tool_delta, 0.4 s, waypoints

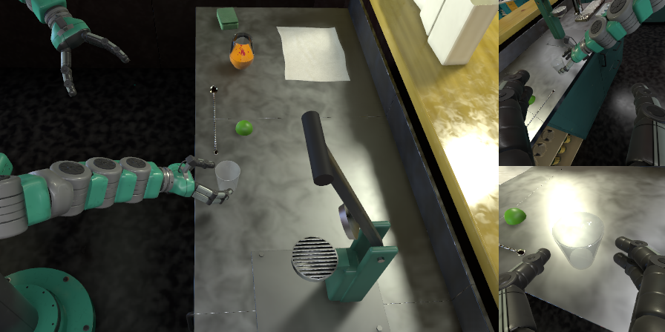R -33 923 647, 79 49 38, 43 0 -90, 83, tips 0 -50 145, 12 50 147, -12 50 147. L -330 718 807, 61 45 -66, -79 31 -52, 126, tips 0 75 145, 12 -74 147, -12 -74 147. Camera 1885, 4 80 60, 100 -5 0

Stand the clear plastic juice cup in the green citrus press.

R496500530500500500495t500504500i500496500m500496500 L500500500500500500500
